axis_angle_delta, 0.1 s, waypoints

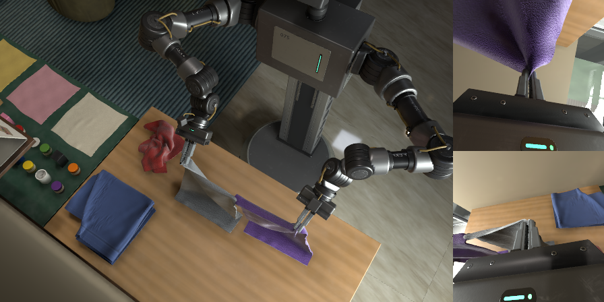R 651 -138 1176, 80 11 -58, 9 -99 -6, 4. L 650 294 1174, 80 -11 -59, 9 99 -6, 4. Base. Camera 1091 356 2482, -37 -27 -89, -54 84 -3

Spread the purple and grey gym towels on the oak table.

right position: 0.9 -0.1 5.3; rotation: -0.04 0.87 -0.50 0.8; gripper: 0.0
left position: 1.0 0.2 5.4; rotation: -0.26 -0.88 -0.39 4.4; gripper: 0.3
base: 0.0 0.0 0.0
